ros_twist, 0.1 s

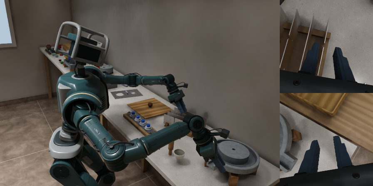R 586 -511 195, 56 -23 -79, -39 -92 -1, 27. L 611 33 148, 42 -43 -80, -71 -71 1, 27. Base. Camera 168 -1152 777, 13 91 -39, 99 -13 4

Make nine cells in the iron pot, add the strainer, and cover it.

right_twist: {linear: {x: 0.000, y: 0.000, z: 0.000}, angular: {x: 0.00, y: 0.00, z: 0.00}}
right_gripper: {position: 0.027}
left_twist: {linear: {x: -0.020, y: 0.022, z: -0.100}, angular: {x: 0.00, y: 0.00, z: 0.00}}
left_gripper: {position: 0.027}
cmd_vel: {linear: {x: 0.000, y: 0.000}, angular: {z: 0.00}}
